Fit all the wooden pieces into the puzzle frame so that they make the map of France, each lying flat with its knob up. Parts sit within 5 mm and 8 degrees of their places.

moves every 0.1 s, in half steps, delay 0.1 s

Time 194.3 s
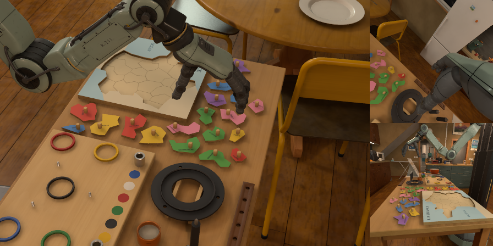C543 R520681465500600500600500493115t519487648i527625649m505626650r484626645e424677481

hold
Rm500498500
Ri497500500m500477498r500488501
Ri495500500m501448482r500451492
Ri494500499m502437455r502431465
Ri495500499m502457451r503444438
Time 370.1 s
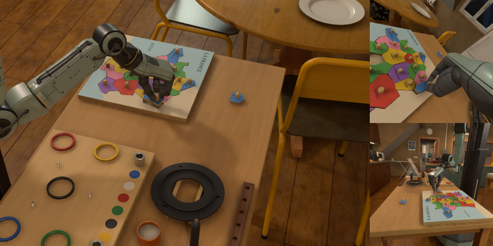C543 R489742536503600502596497527000t520544648i522570650m508554575r486551568e392712476

hold
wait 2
R500504500499498502500
R499508502496498502500
R499510502
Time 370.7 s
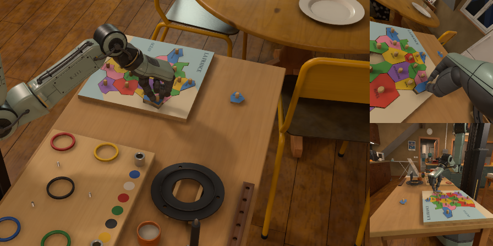C543 R489743536502600501596498528000t520544648i522570650m508554575r486551568e393712476

R500508500
R498510499
R498510499
R500510500t502509498i500492498
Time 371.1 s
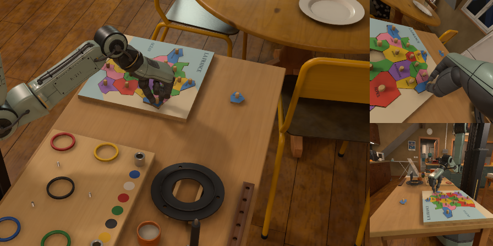C543 R489745536502600500596498528000t520544648i522570650m508554575r486551568e393712476

R500508500
hold
hold
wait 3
R500500500500494500500t501504499i501495499
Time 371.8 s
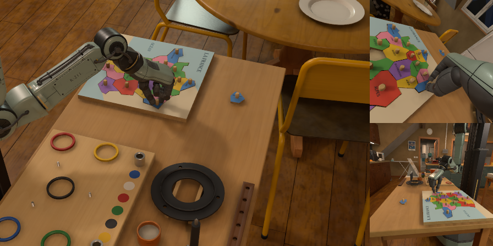C543 R489746536502600500596498528000t520545649i521570650m508554575r486551568e392712476

R501500498500490500500t500501500i500499500
R500500500500492500500t500499500i500501500
R500502500
Rt500499500i500501500
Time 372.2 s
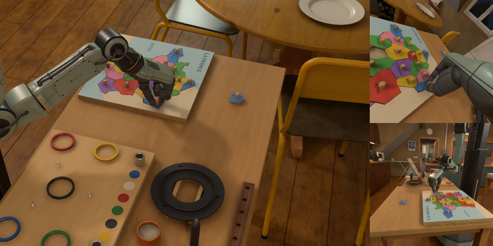C543 R489746536502600500594498533001t520543649i521572650m508554575r486551568e392712476

Rt500499500i500501500
Rt500494500i499505500m500500501r500500501
Rt500492500m500500502r500498506
Rt500492500m500498508r500499506
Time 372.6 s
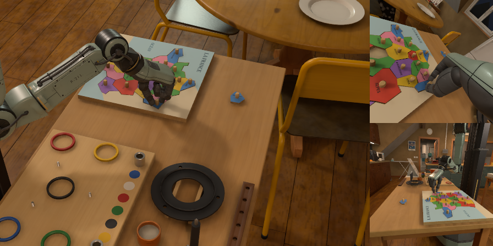C543 R489746536502600500594498533006t520540649i521575650m508554576r486551568e392712476

Rm500496508r500499507
R500494500m500499508r500499506
R500482500t499499500m500501505r500499505
R508470503t500501500i500499500m500502504r500499503
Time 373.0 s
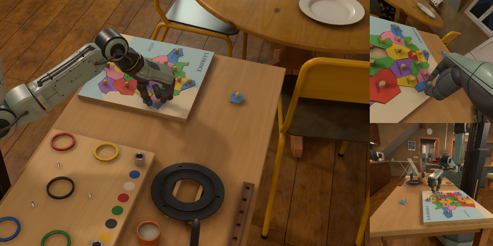C543 R489745536502600500594498533011t520534649i521577650m508551585r486549578e392712476

R523460505499502502500t500502500m500500503
R547462509499504502500t500502500m500500502
R577476516501504503500
R602488523501504503500
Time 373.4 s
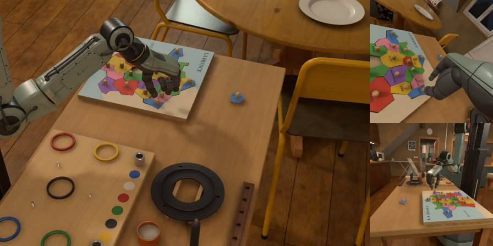C543 R496737538501600500595499531009t520536649i521577650m508552589r486548579e404713483

R612496525499506502500
R614500526498506499500
R615498524499506497500
R609498523
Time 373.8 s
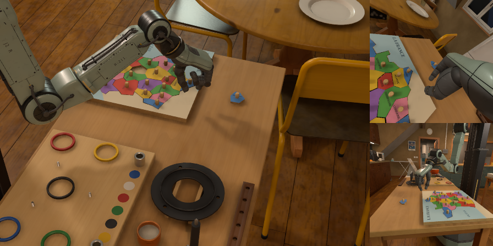C543 R521737543499600499596501528009t520536649i521577650m508552589r486548579e426708494

R603500521501504498500
R590504520501506498500
R575508517
R556512512500502496500
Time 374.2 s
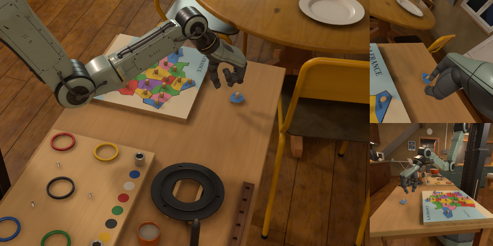C543 R543737548498600500597502524009t520536649i521577650m508552589r486548579e442701501

R535520508500502496500
R517522504
R504520500
R500512500
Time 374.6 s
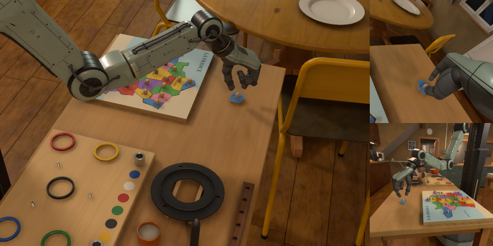C543 R550741549500600500597500523009t520536649i521577650m508552589r486548579e445700502

hold
R499502502
hold
hold
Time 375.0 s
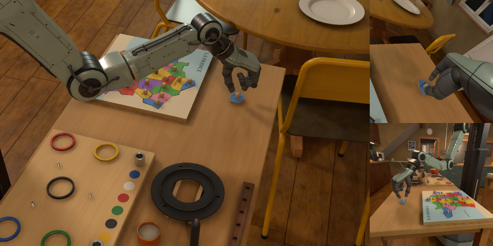C543 R550742549500600500597500523009t520536649i521577650m508552589r486548579e445700502

hold
R500508500
R500518500
R500522500
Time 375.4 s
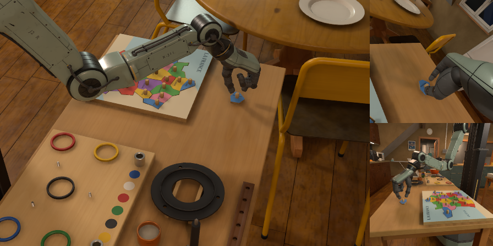C543 R550744549500600500597500523009t520536649i521577650m508552589r486548579e444700502

R500520500t500501500i500497500
R500514500t500504500i501494500
R498510499t500504500i501494500
Rt500504500i501494500
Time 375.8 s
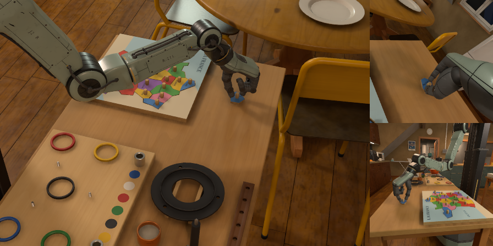C543 R550748549500600500597500523003t520539649i521571651m508552589r486548579e444700502

Rt500504500i501494500
Rt500504500i501494500
Rt500502499i500496498
R500498500t501506498i501493497m500500498r500500498
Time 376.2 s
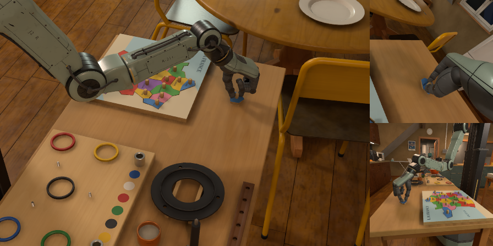C543 R550748549500600500597500523000t520540649i522568651m508552589r486548579e444700501

R500486500t501510497i502490496m500500496r500500496
R497472501500498500500
R485458505500486500500t501511497i501490497m500500496r500500496
R466450512501470498500t501510497m500500496r500500497
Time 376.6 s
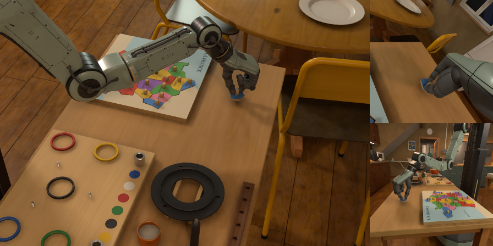C543 R549742550501600500596499528000t519542648i522567650m508552585r486548575e444700501

R434462524501456498500t502510497m500500496r500500497
R403480535501446498500m500500496r500501497
R389494540501440498500
R385500542502436501500i502489496m500500496r500501497
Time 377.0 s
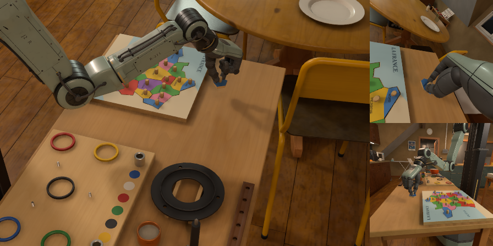C543 R530736557503600501578497562000t519542648i522567651m508553580r486549571e434706497

R382502543501436503500
R382500543501436503500m500501497r500501498
R384500544501436503500
R384502544501436503500i501490497m500501499r500502499
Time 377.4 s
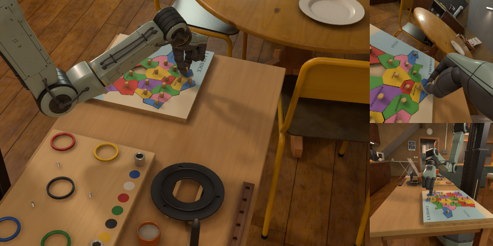C543 R504736566502600502540497592000t519542648i522567650m508554576r486550569e425709495

R390502541501440503500
R397502538500444504500
R410504533500450504500
R426510526501458503500
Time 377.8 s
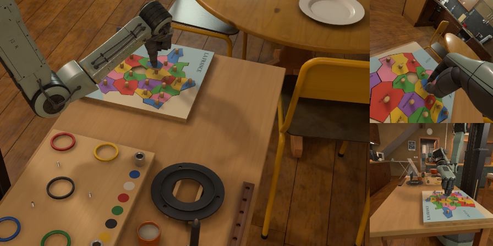C543 R481737575501600502499498600000t519542648i522567651m508554576r486552568e421709496

R450518518501470503500
R471524512501480503500
R487522506501490503500
R497516501
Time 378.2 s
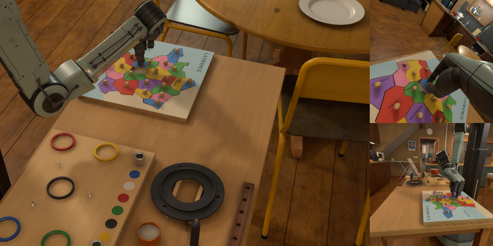C543 R474741578500600502482498598000t519542648i522567651m508554576r486552568e420710496

R500508500
hold
hold
Rt504510497r500500499
hold
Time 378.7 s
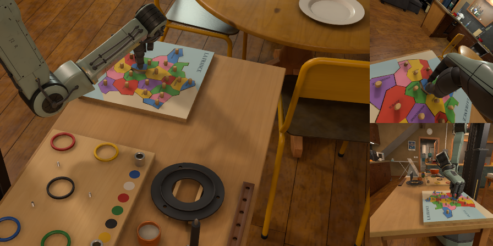C543 R473742578499600502482497598000t519542648i522567651m508554576r486552568e419710496

hold
R498502499503512502500
R497502501506522502500t501509497
R497504501504516500500
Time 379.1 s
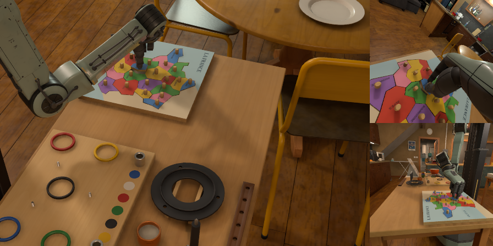C543 R473743578498600504488496599000t521542648i522567651m508554576r486552567e417710494

R497506501t500506499i501493498
R500508500t500504499i501496498m500500501r500499502
R500510500m500499503r500499503
R500510500m500499504r500499503
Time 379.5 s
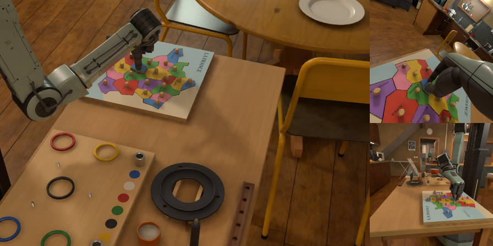C543 R473744578499600505493495600000t521541649i522567650m508554576r486551568e416711493

R500508500r500499502
R500508500
R500506500
R500504500
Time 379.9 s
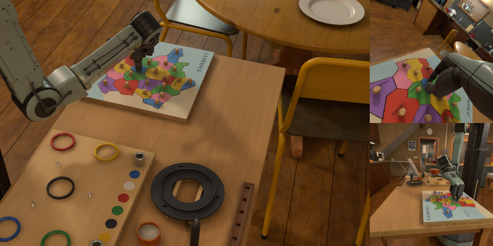C543 R473746578499600505493494600000t521542648i522568650m508553580r486550571e415711493

hold
Ri500494499m500500501r500500501
Rt500505499
Ri501492498m500500499r500501500
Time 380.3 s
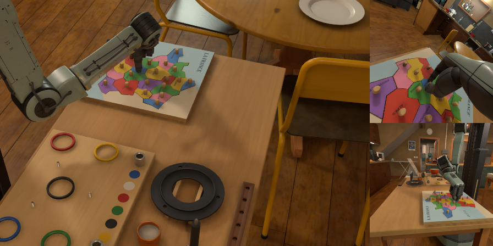C543 R473746578499600505493494600000t521542648i522568651m508553580r486550571e415711493

Rt500506498i501492497m500500498r500501498
Rt500508498i501491497m500501497r500501497
Rt501509498i502490497m500501497
Rt500507498i501492497m500500499
R499500497500496500500t500502499i500497499m500499501r500500501
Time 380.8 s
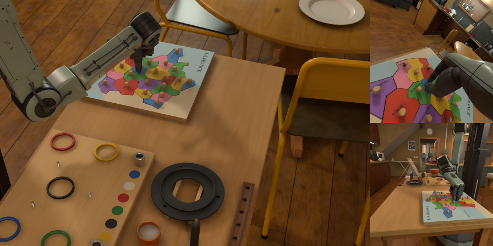C543 R473746578499600505493494600000t520542648i522567651m508554577r486551569e415711493

R499500497500492500500t500499500i500501500
R500500500500494500500t500499500m500500501
Rt500499500i500501500
Rt500498500
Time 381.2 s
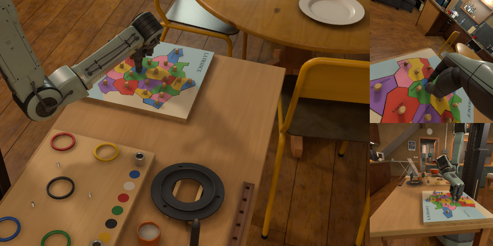C543 R473746578499600505489495599001t520541648i522569651m508553578r486551570e416711494

Rt500496500i499503500
Rt500493500i499507499m500500502r500499503
Rt499493500m500499506r500498506
Rt499494500m500500505r500499506
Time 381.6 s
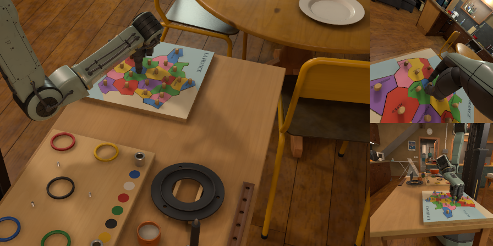C543 R473746578499600505489495599009t520535648i521574650m508553581r486550573e416711494

Rt499494500i499503500m499502504r500499506
Rt499492500i499505500m500500503r500499504
R500496500t500489500i499507500m500500503
R500484500t500490500r500500501
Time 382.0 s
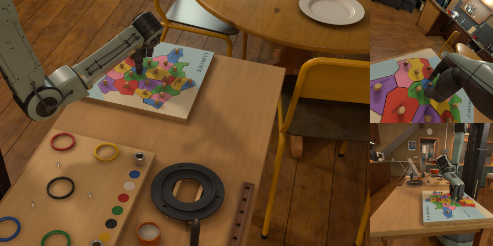C543 R473746578499600505489495599021t519526648i520580650m508553586r487548579e416711494

R499466497498500499500t501498500m500500502
R498446496496506500500t500504500
R495428492493512500500t500506500m500499502
R491414485493516500500
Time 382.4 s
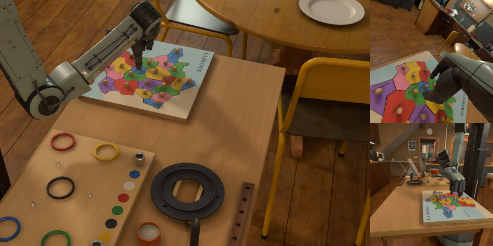C543 R472734577499600502494498600023t519526648i520583650m508553589r487549579e418710495

R488410478496518500500
R488422478497516501500
R490438482497514501500
R496458488499510502500
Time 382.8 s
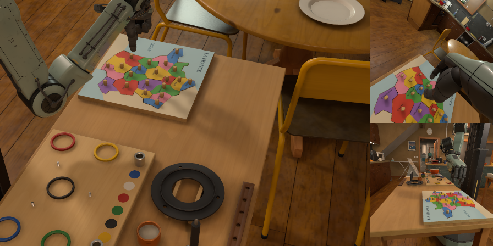C543 R470717572500600500507500600021t519528648i520583650m508552589r487549579e419710497

R497476493499504502500
R498490496
R500496500500500500500
R500500500
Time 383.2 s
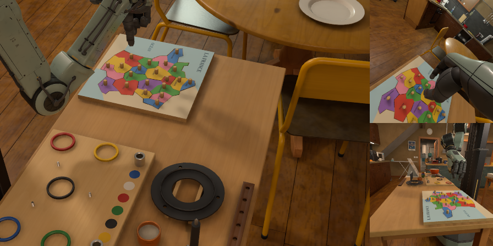C543 R469714571499600500508500600021t519528648i520583650m508552589r487549579e420709497

hold
hold
hold
hold
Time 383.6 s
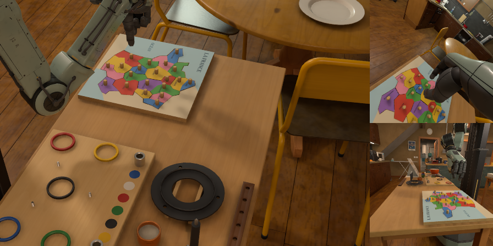C543 R469714571499600500509500600021t519528648i520583650m508552589r487549579e420709497

hold
hold
hold
hold
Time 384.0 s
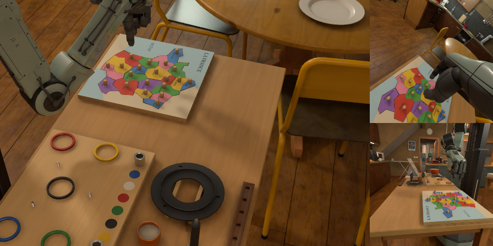C543 R469714571499600500508500600021t519528648i520583650m508552589r487549579e420709497

done
